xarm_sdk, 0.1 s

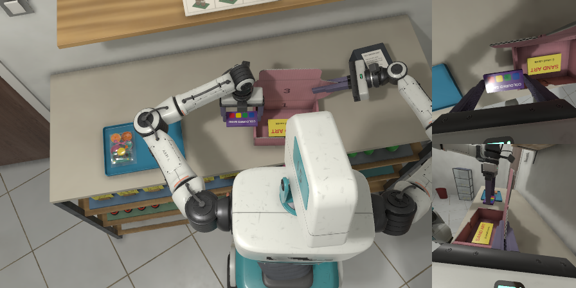R 526 -111 994, 0 94 -34, 100 1 0, 2. L 436 144 962, -1 1 -100, 1 -100 -1, 108. Base. Camera -185 132 2240, 38 7 -92, 2 -100 -7
right.set_servo_cartesian([525.7, -111.3, 994.4, 179.2, -70.0, 91.0])
right.set_gripper_position(16)
left.set_servo_cartesian([435.7, 143.9, 961.8, -179.2, 0.6, 0.8])
left.set_gripper_position(720)
base.move(0.0, 0.0, 0.0)

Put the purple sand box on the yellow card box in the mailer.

right.set_servo_cartesian([525.6, -111.5, 994.4, 179.3, -70.1, 90.9])
right.set_gripper_position(0)
left.set_servo_cartesian([439.6, 90.8, 960.0, -179.7, 0.4, 0.9])
left.set_gripper_position(707)
